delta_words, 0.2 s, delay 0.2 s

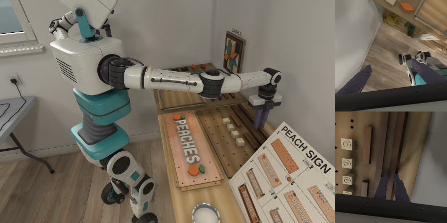R 395 613 725, 0 100 0, 99 0 14, 19. L -412 314 1221, 0 100 0, 69 0 -72, 128. Base. Camera 635, -4 56 82, 100 8 0

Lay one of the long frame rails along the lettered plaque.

R left 19 up 35 near 3 close 11 L right 0 B500500500
